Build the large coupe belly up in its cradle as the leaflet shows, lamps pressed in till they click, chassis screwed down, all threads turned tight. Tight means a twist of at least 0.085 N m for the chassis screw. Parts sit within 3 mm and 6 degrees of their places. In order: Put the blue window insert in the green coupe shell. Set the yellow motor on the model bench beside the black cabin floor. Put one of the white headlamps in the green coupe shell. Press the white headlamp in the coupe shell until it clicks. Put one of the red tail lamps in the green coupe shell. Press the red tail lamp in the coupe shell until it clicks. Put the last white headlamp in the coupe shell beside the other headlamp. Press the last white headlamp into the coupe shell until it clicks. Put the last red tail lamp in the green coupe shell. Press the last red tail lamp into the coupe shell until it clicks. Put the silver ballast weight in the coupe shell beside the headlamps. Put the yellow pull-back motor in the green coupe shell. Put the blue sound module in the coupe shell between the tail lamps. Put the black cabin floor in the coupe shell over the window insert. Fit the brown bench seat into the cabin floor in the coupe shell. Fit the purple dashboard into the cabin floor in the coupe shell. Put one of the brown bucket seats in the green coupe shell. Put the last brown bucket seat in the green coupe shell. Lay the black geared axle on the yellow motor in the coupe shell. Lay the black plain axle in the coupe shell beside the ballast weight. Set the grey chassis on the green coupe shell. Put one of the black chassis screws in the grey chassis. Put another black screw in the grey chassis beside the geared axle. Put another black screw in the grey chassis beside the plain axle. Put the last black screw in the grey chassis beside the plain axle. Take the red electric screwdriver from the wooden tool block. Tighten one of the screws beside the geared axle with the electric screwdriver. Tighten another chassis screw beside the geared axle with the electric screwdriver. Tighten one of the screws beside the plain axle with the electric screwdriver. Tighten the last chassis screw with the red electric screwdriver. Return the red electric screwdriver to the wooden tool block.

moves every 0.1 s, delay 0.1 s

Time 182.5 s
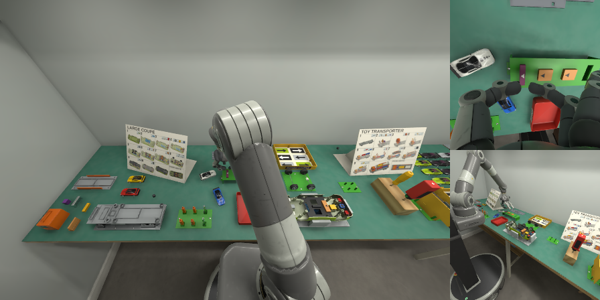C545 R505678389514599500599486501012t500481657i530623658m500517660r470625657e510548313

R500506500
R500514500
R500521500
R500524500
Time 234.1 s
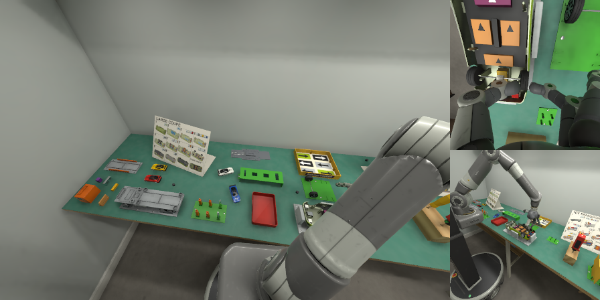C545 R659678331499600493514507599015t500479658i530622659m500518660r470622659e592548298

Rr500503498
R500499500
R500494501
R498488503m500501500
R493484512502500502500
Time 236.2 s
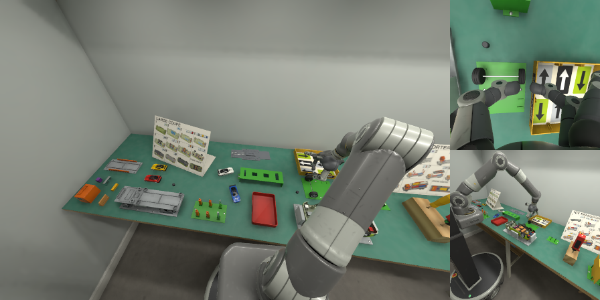C545 R632680384481597515515488598016t500479658i530624657m500519660r470625657e592557312

R500506500
R500514500
R500522500
R500525500
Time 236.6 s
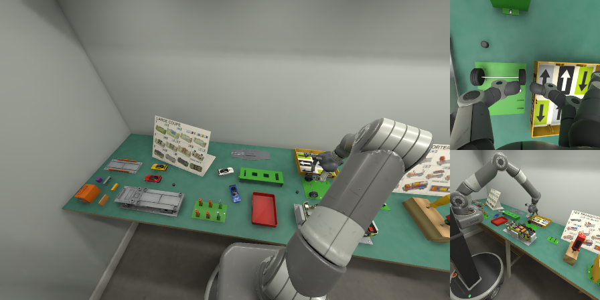C545 R632684384481597515515488598016t500479658i530624657m500519660r470625657e594560314

R500519499
R499510499
hold
R500500500
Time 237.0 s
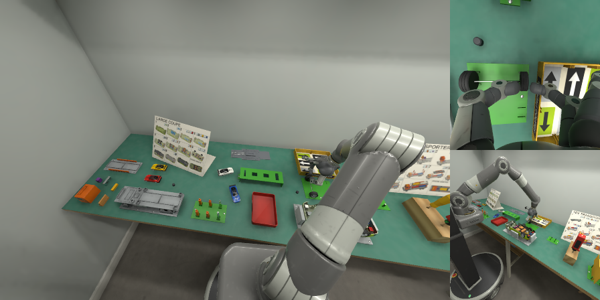C545 R632691384481597514515488598016t500479658i530624657m500519660r470625657e595562315

hold
Rt500504500m500496500
Rt500505500m500495500
Rm500495500
Rt500504500m500495500
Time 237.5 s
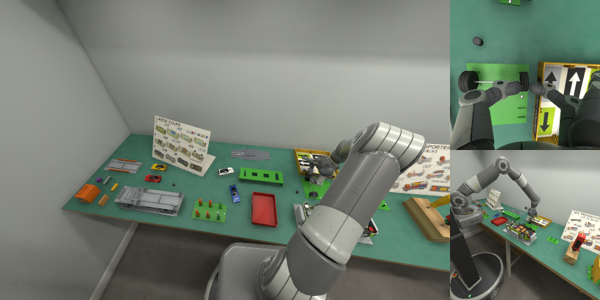C545 R632691384481597515515488598009t500483658i530624657m500515660r470625657e595562315

Rt500500499m500497498
Rt500501498i500496503m500495497r500497503
Ri500494505r500495504
Rt500504498i500493506m500494497r500494505
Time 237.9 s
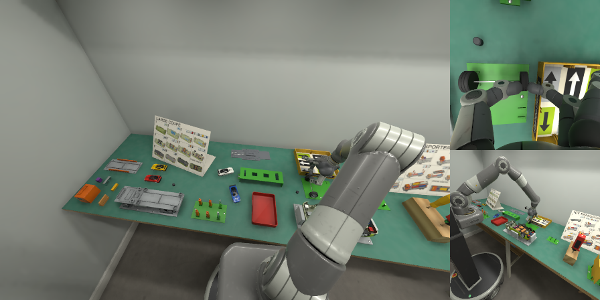C545 R632691384481597515515488598009t500482658i530622659m500514660r470623658e595562315

Rt500505498i500492506m500493497r500494505
Ri500492506r500492506
Rt500506498i500493505m500491496r500492506
R500499500t500506497i500493505r500494504
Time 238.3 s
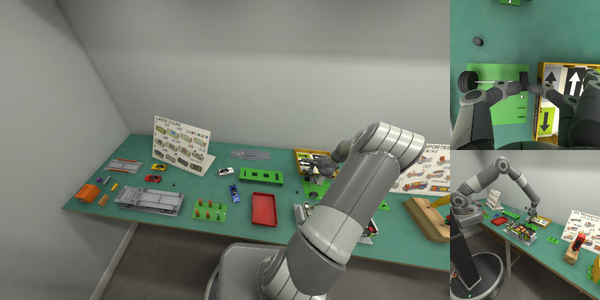C545 R632691384481597515515488598009t500482658i530613666m500514660r470614665e595562315

R500493500i500494504m500490495r500494504
R500485500t500507496i500495503m500489494r500494504
R500472500i500496502m500488494r500493504
R500462500t500508495i500495502r500494503
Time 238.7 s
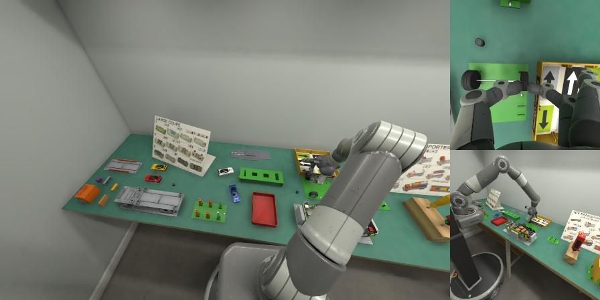C545 R632686384481597515515488598008t500482658i530606671m500514660r470607670e593559313

R500456500i500495503r500495503
R499456498i500494503m500488494r500494503
R496460489i500494503
R491467477
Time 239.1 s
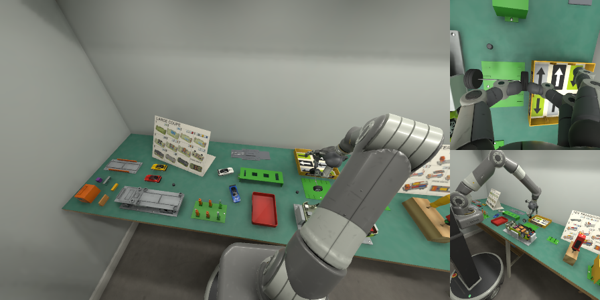C545 R631667383482597515515488598008t500482658i530599675m500514660r470599674e587550306

R485478461i500497501r500497501
R480489447
R478496440
R477500439
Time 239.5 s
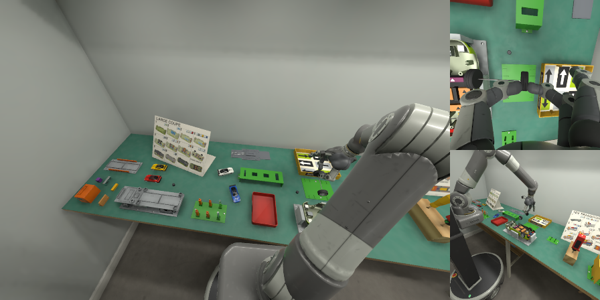C545 R624659364482597515515487598008t500482658i530595676m500514660r470596676e578537292

R477505443
R480509449
R487511465
R493510481
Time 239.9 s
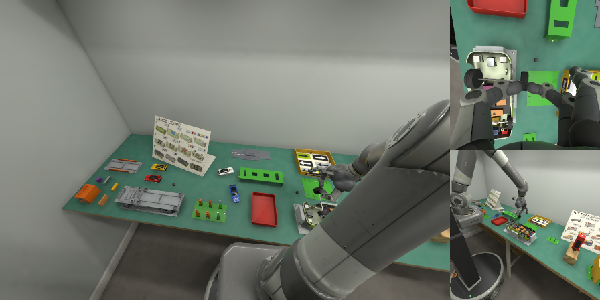C545 R615661341482597516515487598008t500482658i530595676m500514660r470595676e570530281

R497506492
hold
hold
hold
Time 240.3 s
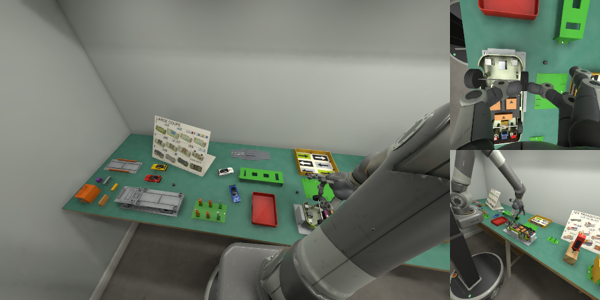C545 R614663337481597515515488598008t500482658i530595676m500514660r470595676e570530280

Rr500499500
hold
hold
R501506501496500501500
R501513502493499501500
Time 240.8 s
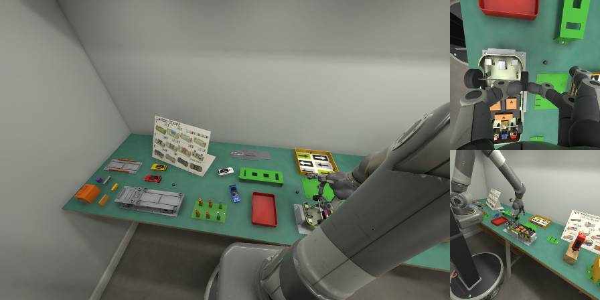C545 R614664337481597514515489598008t500482658i530595676m500514660r470594676e571531282

R501517502492499501500
R501517501493499501500
R501513500495500501500
R500508500498500500500
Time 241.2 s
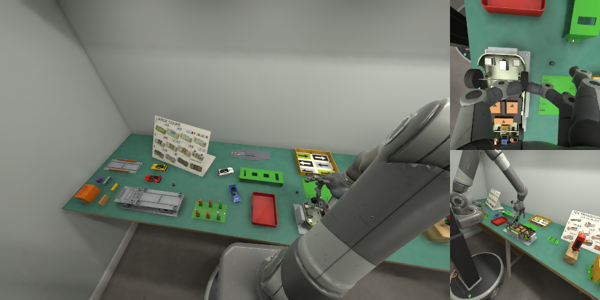C545 R614671338479598503514500599008t500482659i530595676m500514660r470594676e576535289

hold
hold
hold
hold
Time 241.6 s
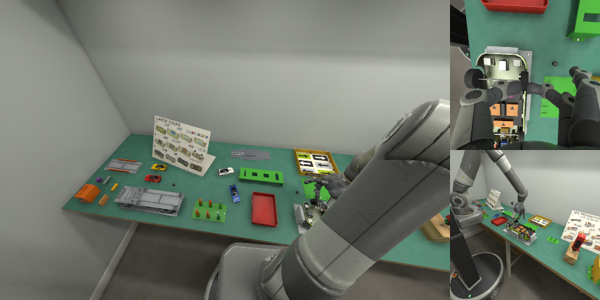C545 R614672338479598502514501599008t500482659i530595676m500514660r470594676e576535289

R500505500
R500509500
R500511500
R500511500
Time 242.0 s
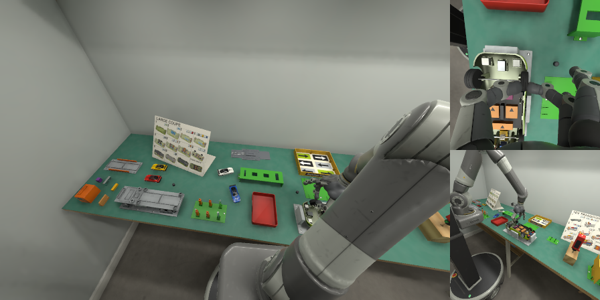C545 R614676337479598502514501599008t500482659i530595676m500514660r470594676e578537290

R500508500
R500505500t500507496m500492496
R500502500t500502499m500497499
Rt500499500m500501500
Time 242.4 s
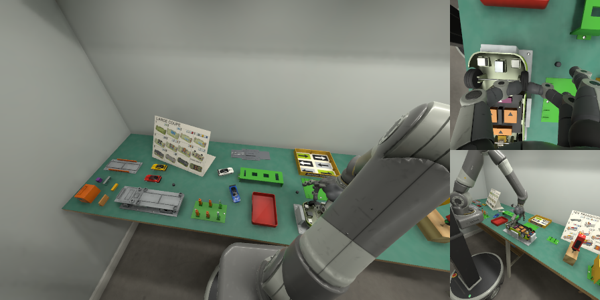C545 R614678338479598502514501599008t500482658i530595676m500514660r470594676e579538292

Rt500497500m500502500
Rt500496500m500504500
Rt500497500i500505497m500504500r500506498
Rt500499500i500516491r500515492
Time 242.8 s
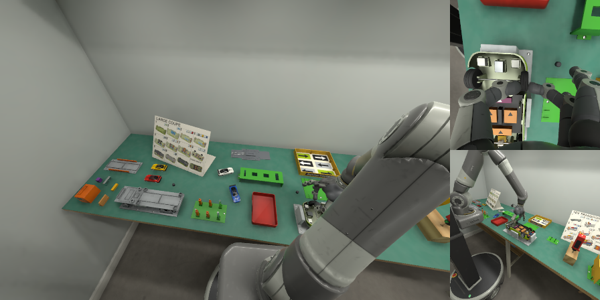C545 R614678338479598502514501599014t500479659i530596675m500517660r470596675e579538292

Ri500517491r500517491
Ri500520487r500516490
Ri500515489r500514490
Ri500510492r500511491
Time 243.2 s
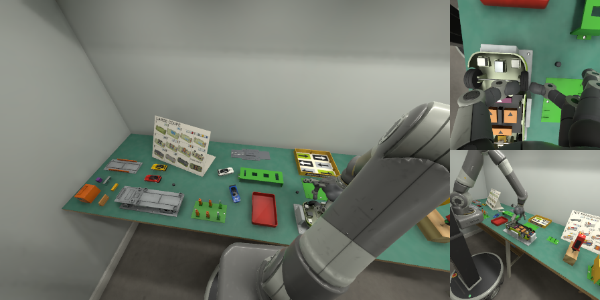C545 R614678338479598502514501599016t500479658i530619662m500518660r470616664e579538292

Ri500506495r500508494
hold
R500499500r500502498
R499494501
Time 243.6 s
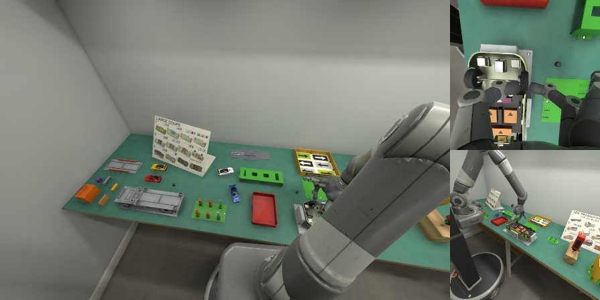C545 R614678338479598502514501599016t500479658i530624657m500518660r470624658e579537292

R498488503500503500500t500497500m500504500
R492484512500511499500t500490500m500510500
R485484522500519499500
R478490532500527498500
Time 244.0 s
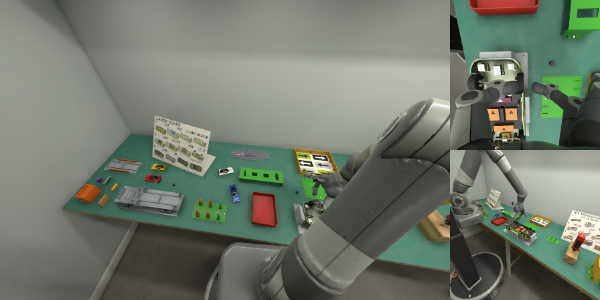C545 R611672343481598505530500595030t500472659i530624657m500526660r470624657e574535290

R475497537500533498500
R474500539500534498500
R474500538499533498500
R475500537499532498500
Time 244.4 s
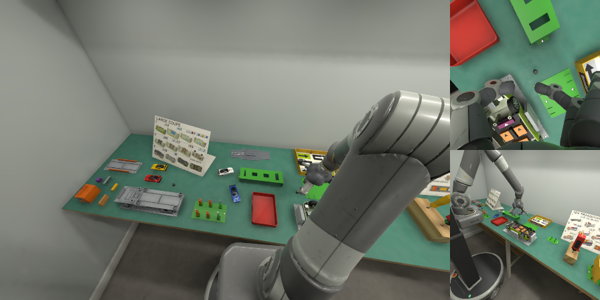C545 R601671358488599512568500573035t500469658i530624657m500528660r470624657e567534294

R475501537499532498500
R475501537499532498500
R476500538499532498500
R475500538498533499500
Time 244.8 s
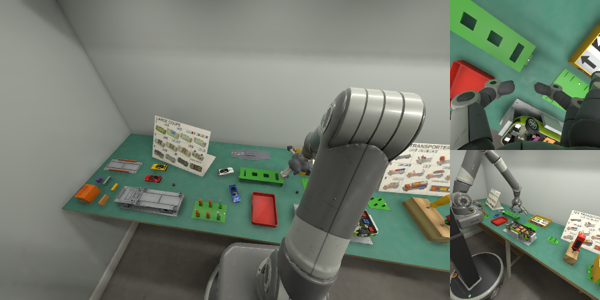C545 R589672377498599513597499525036t500469658i530624657m500528660r470624657e555536304

R474501539498534499500
R473501541498535499500
R471501545498538500500
R469501548498541500500
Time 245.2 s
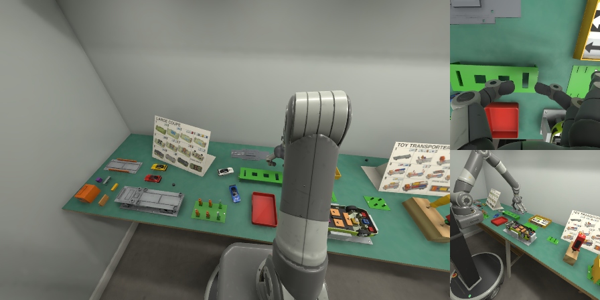C545 R577672395504600508595499470036t500469658i530624657m500528660r470624657e541544318

R468502551497543500500
R467501552498544501500
R468502551498543501500
R470503549498542502500
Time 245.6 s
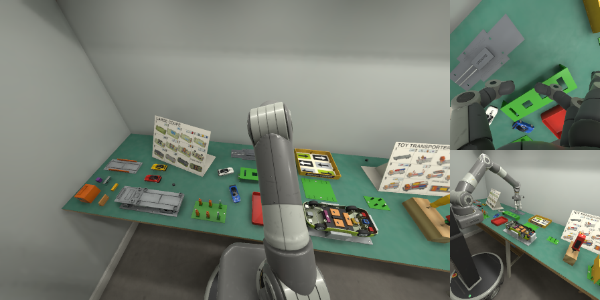C545 R563672418506600499555496417036t500469658i530624657m500528660r470624657e527562334

R471508547499539503500
R474514544500536503500
R480524535501530502500
R486533525501522502500
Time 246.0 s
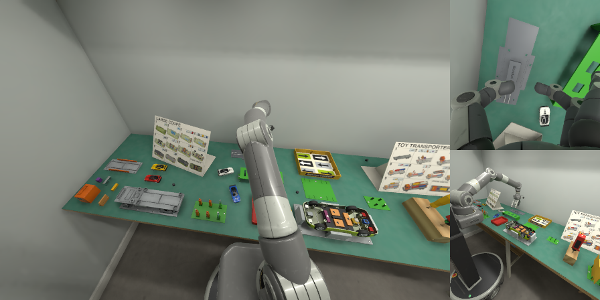C545 R551679436502600495503495400036t500469658i530624657m500528660r470624657e526586347

R493530515501513502500
R499521507
R502510501
R502503500501500500500
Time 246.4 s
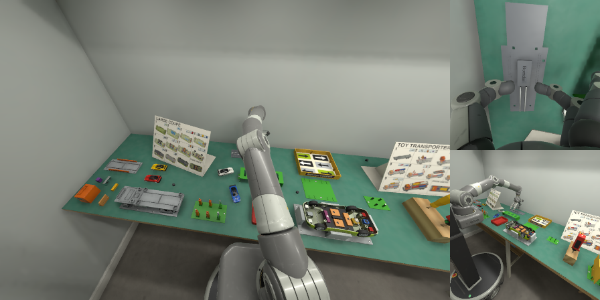C545 R548688440500600495492495400036t500469658i530624657m500528660r470624657e527595350

hold
hold
hold
R500507499
R500515500
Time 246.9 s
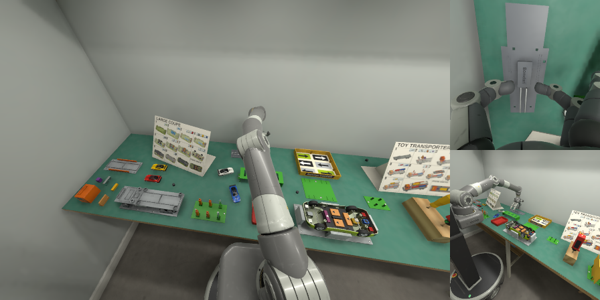C545 R549689440500600496491496400036t500469658i530624657m500528660r470624657e527595350

R500522500
R501524500
R501519500
R500510500
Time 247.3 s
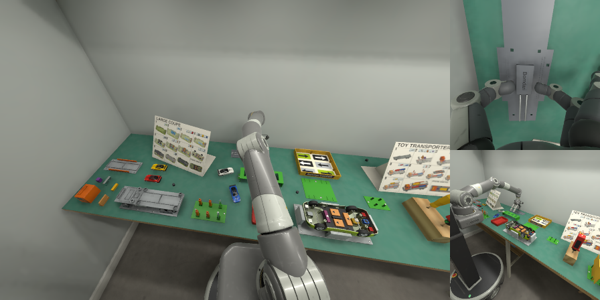C545 R549698440500600495491495400036t500469658i530624657m500528660r470624657e528600351

hold
hold
hold
Rt500506500m500495500
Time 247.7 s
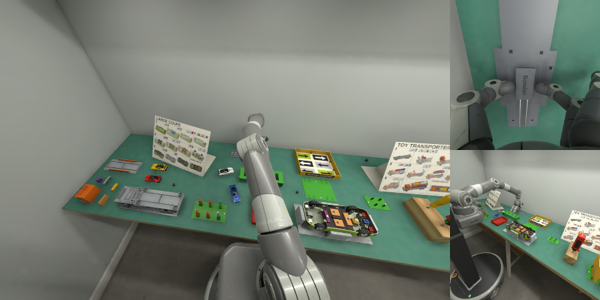C545 R549700440500600496491496400036t500469658i530624657m500528660r470624657e527600351

Rt500507500
Rm500495500
Rt500499499m500499499
Rt500502498i500497502m500494497r500497503
